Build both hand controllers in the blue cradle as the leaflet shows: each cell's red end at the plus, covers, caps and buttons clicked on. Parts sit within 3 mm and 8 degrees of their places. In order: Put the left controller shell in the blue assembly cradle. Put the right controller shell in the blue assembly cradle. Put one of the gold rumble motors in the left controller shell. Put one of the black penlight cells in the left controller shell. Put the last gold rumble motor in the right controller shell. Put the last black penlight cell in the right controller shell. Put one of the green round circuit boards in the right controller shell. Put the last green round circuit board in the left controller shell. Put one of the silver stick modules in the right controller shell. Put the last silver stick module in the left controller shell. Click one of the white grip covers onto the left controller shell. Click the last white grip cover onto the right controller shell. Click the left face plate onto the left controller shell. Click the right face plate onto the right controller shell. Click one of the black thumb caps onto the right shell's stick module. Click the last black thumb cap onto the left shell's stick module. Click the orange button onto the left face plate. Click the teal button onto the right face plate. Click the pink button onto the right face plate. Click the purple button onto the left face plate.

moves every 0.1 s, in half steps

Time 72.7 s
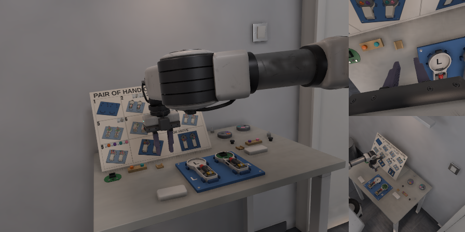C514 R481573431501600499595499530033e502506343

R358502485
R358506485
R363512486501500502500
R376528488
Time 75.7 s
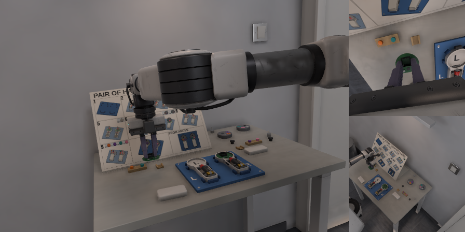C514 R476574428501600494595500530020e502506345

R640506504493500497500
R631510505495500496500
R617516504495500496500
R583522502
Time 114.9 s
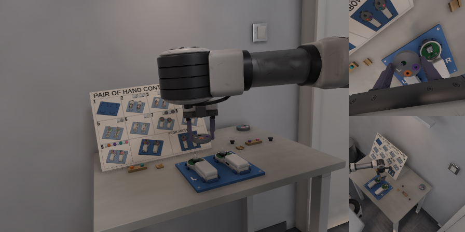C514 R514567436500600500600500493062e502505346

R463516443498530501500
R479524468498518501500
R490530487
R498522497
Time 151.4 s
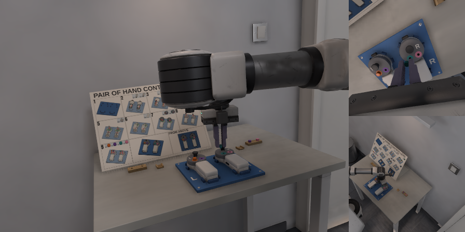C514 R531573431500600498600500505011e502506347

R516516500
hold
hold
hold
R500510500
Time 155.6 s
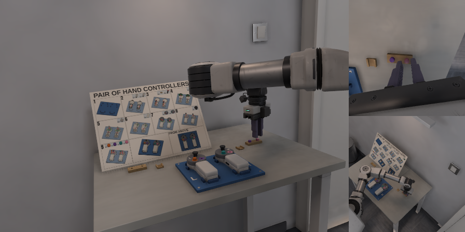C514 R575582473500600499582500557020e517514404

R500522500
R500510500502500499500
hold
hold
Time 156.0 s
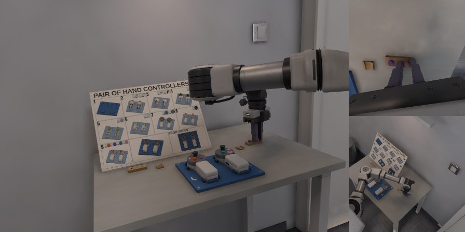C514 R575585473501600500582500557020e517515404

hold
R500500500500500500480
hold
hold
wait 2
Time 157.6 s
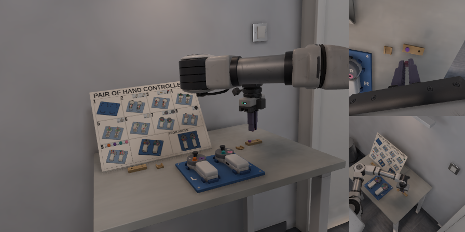C514 R566571464500600501571499570009e510507392

R411490406499448498500
R409500403497448499500e463504373
R412504404498450501500
R422508416500456500500
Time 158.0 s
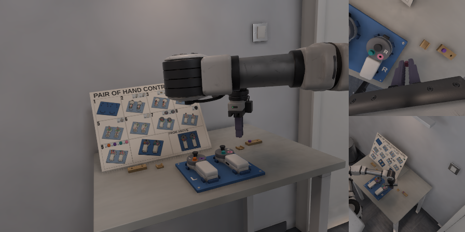C514 R548570444501600501541499591009e502507365

R436514431500464500500
R458520453498476501500
R475520473498486501500
R489514490
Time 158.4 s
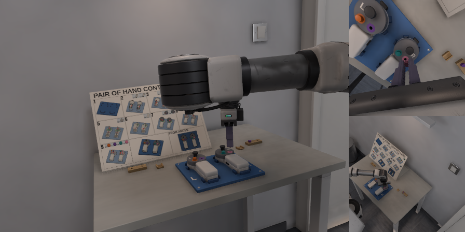C514 R538573433501600501523499597009e501508350

R498506497500498500500
hold
hold
R498510501
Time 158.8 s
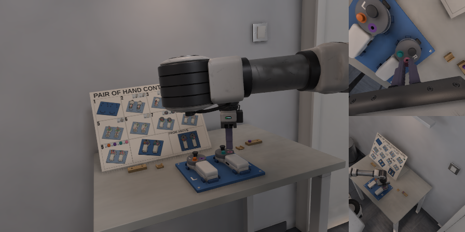C514 R538574433501600501522499598009e501509350

R498518501
R501520502
R501516502
R500514500
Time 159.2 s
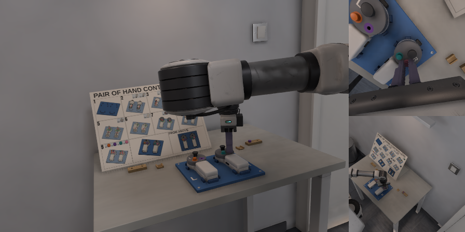C514 R538578433501600501522499598009e501510350

R500514500
R500514500
hold
hold
R500508500499500498510
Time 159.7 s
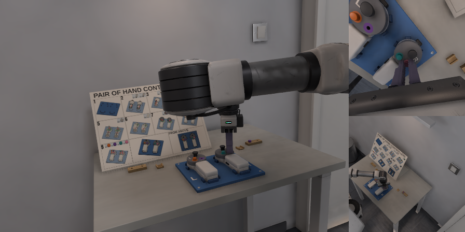C514 R538578433501600501522499598009e501510350

R500502500499500498507
hold
hold
hold
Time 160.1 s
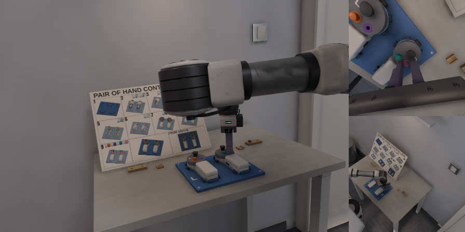C514 R538578433501600501522499598016e501510350

hold
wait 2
R500484500
R504468507
R519464528500498500500
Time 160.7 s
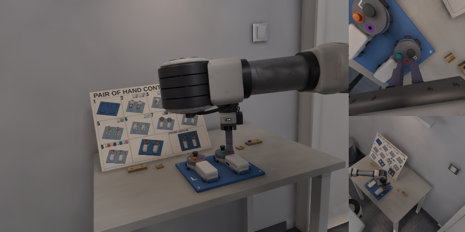C514 R538575433501600501522499598016e501509350

R541472552500498500503
R562484580500496500500
R576492599500496500500
R584500608500496500500
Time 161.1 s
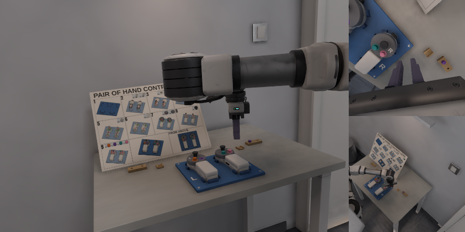C514 R549571448501600500519500598019e503507370

R584508608500496500500e540510637
R573528594500494500500
R559546574
R535550542
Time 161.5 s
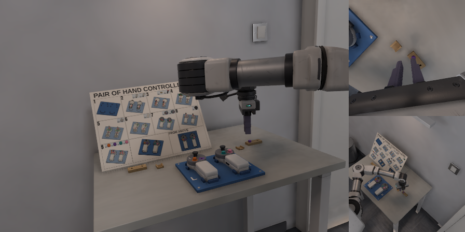C514 R564576468501600499516501599019e511510395

R513544518
R500526504
hold
R500500500
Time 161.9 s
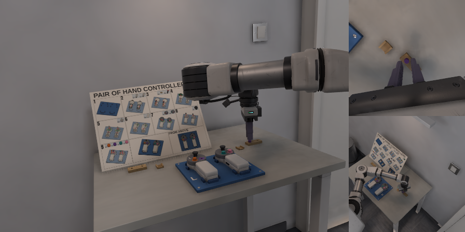C514 R566582470501600500516500599019e513513397

hold
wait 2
R500514500
R500526500498498501500
R500524500
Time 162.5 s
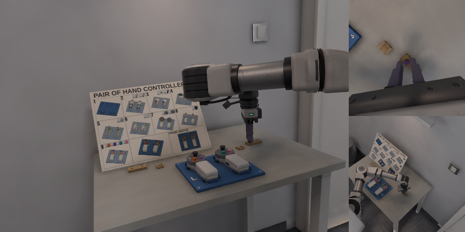C514 R566584470501600499516500599019e513514398

R500510500
hold
R499500498502500499480
hold
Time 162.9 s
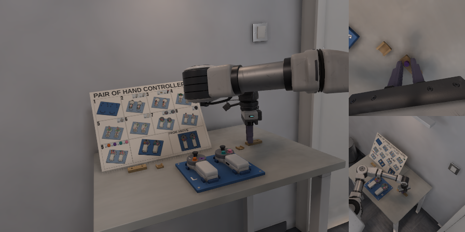C514 R566585470501600499515500599019e513515398

R500500500500500500500
hold
hold
hold
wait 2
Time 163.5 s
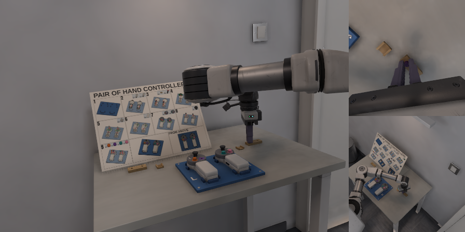C514 R566585470501600499515500599011e513515398

R500488500
R499472498
R489450490
R474436480
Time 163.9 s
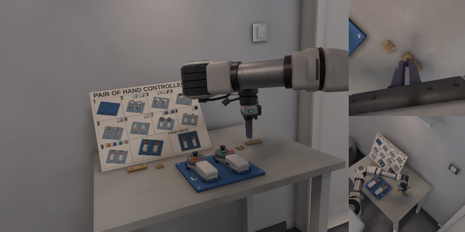C514 R565578469501600500515500599011e512512396

R446438457500502500500e468472440
R422450437e460482410
R406470421499502498500
R400486415497504499500
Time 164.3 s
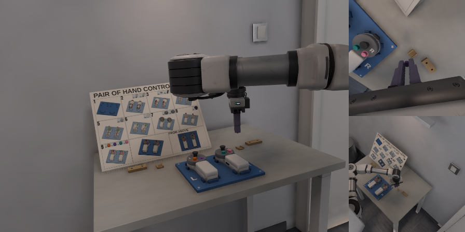C514 R549569455501600500517500599011e505507379

R399496414498504501500
R400500415498504501500
R400502415
R400504415500504500500
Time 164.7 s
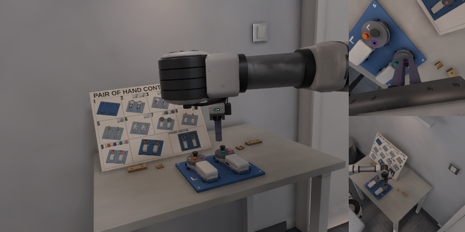C514 R528569438501600500519500598011e501506355

R409510422
R423516434
R448522456498502501500
R471522475e503514475
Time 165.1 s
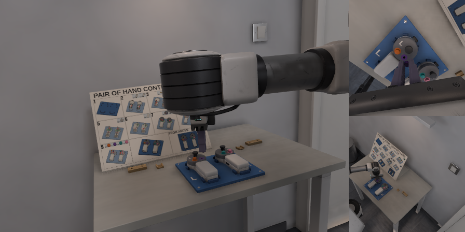C514 R514573426501600500521500598011e503507337

R488514491
R496506498
hold
hold
R500510500
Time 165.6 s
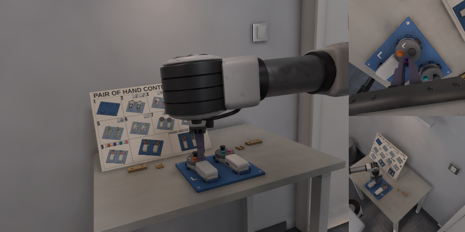C514 R513574425501600499521500598011e503509336

R500520500502500499500
R500522500
R500516500
R500514500
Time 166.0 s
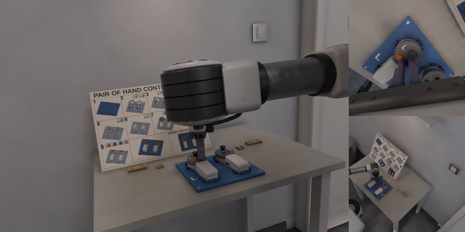C514 R513577425501600500521499598011e503511335

R500514500
R500514500
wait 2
R500508500499500498510
R500502500499500498506
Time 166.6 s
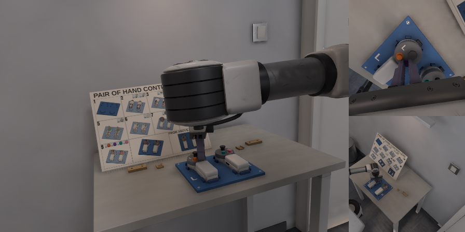C514 R513578425502600500521499598011e503511336

hold
hold
hold
hold
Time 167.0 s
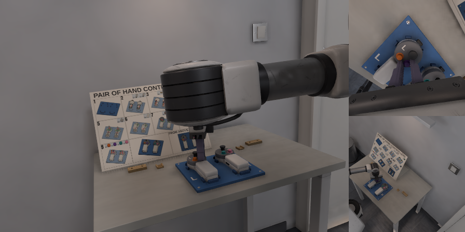C514 R513578425502600500521500598017e503511336

hold
R500500500
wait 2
R500484500
R499464498
R501438490
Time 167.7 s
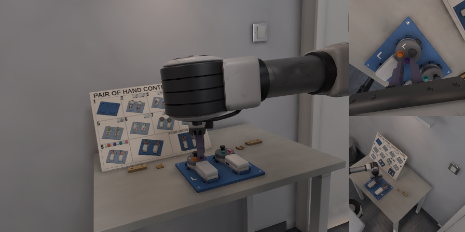C514 R513573425502600500521500598017e503509335

R507424480500500500533
R509420469
R511430463499500503500
R510448471
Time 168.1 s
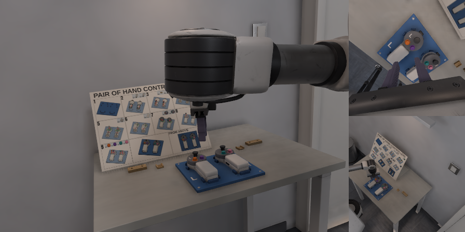C514 R515558419500600500521500598044e505501329

R507466480
hold
R501496497
R500500500
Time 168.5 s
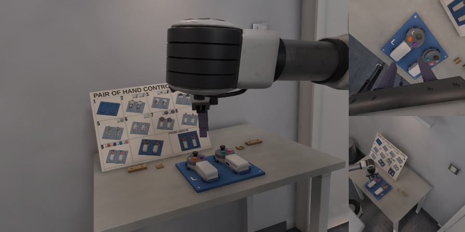C514 R516555417501600500521500598050e506498327

hold
hold
hold
hold
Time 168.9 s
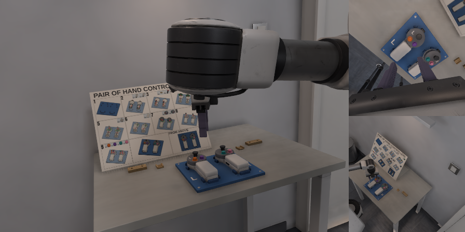C514 R516555417501600500521500598050e506498327

hold
